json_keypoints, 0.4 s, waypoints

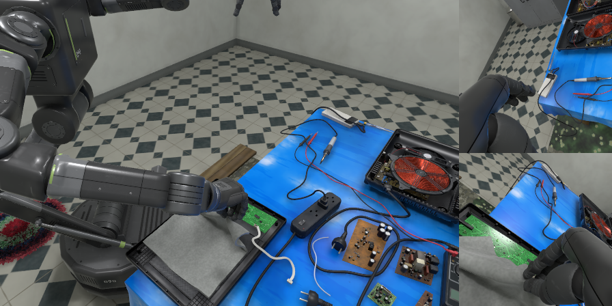R 466 -448 106, 10 9 -99, 70 70 14, 0, tips 15 40 125, 22 53 126, 4 51 126, -13 48 122, -27 49 110. L 600 -4 447, -1 0 -100, -100 0 1, 96, tips 15 12 123, 21 -106 124, 4 -106 125, -13 -107 122, -28 -104 102. Camera 428 -914 667, 8 77 -63, 99 -10 0
{"right": {"points": [454.1, -459.4, 225.0, 459.3, -455.2, 104.8, 473.3, -441.3, 107.5], "thumb": [15.0, 40.3, 125.3], "index": [21.9, 53.0, 126.4], "middle": [4.2, 51.3, 125.6], "ring": [-13.0, 47.5, 122.1], "little": [-27.1, 48.9, 109.7]}, "left": {"points": [600.7, -3.9, 566.9, 542.0, -3.6, 447.2, 658.0, -3.5, 446.5], "thumb": [15.1, 12.0, 123.1], "index": [21.1, -105.7, 124.2], "middle": [4.0, -106.2, 125.3], "ring": [-12.5, -106.9, 121.5], "little": [-28.1, -104.4, 102.2]}}

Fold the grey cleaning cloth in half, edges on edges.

{"right": {"points": [394.0, -520.2, 208.0, 406.8, -507.6, 88.9, 420.6, -493.9, 93.5], "thumb": [16.6, 61.8, 117.4], "index": [20.2, 40.2, 121.6], "middle": [4.5, 46.1, 122.9], "ring": [-13.0, 47.4, 122.1], "little": [-27.0, 48.9, 109.7]}, "left": {"points": [600.8, -3.9, 566.9, 542.2, -3.6, 447.2, 658.2, -3.5, 446.6]}}
